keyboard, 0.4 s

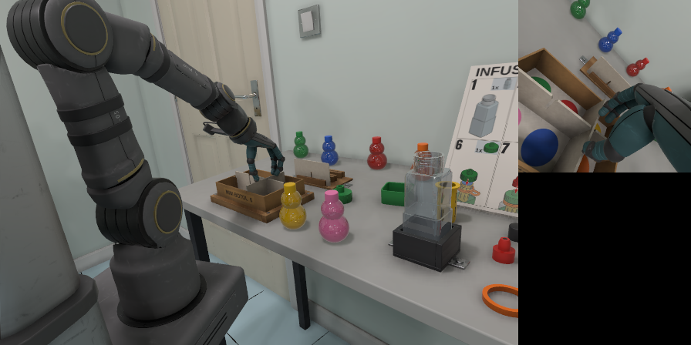R -15 237 751, 0 100 1, 82 0 58, 40, tips 12 13 104, 17 65 105, 3 65 105. Base. Camera 314, -4 29 95, 99 13 0

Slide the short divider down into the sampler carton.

> d1 r11 w2 x3 thumb 0 3 0 index 0 -2 0 middle 0 -2 0
